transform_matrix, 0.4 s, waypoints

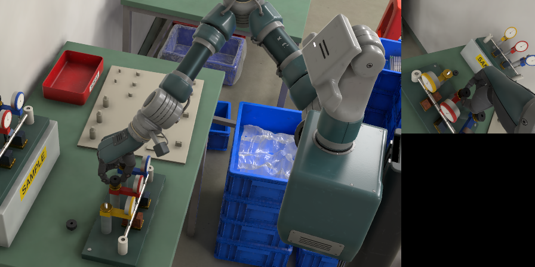R 504 -36 129, 1 -1 -100, 86 51 0, 11, tips 15 29 124, 16 65 126, 6 45 63, -10 43 56, -22 42 51. Base. Camera 115 884 1183, 16 -73 -67, -95 -29 10
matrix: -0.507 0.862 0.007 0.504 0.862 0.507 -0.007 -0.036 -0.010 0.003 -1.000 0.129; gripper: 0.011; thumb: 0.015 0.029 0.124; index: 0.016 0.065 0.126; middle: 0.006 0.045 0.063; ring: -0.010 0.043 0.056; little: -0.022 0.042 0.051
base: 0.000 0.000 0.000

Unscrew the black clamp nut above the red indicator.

matrix: -0.335 0.942 0.001 0.503 0.942 0.335 0.001 -0.036 0.000 0.001 -1.000 0.129; gripper: 0.000; thumb: 0.015 0.029 0.123; index: 0.016 0.064 0.125; ring: -0.010 0.042 0.056
